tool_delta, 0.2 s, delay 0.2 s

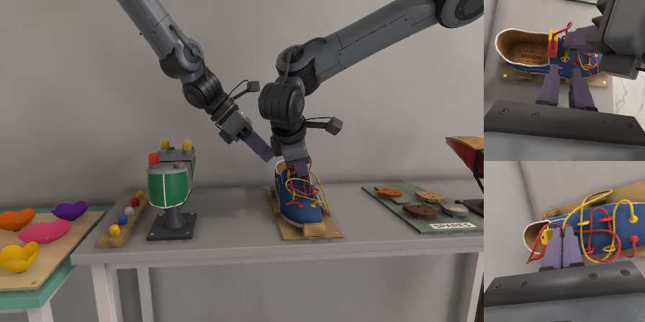R 135 200 719, 30 77 56, 2 59 -81, 6. L 56 166 732, 70 72 -2, -3 0 -100, 20. Base. Camera 311, 0 24 97, 100 2 0

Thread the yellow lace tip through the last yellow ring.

R491501503498487507494 L493500521497496503493 B500500500
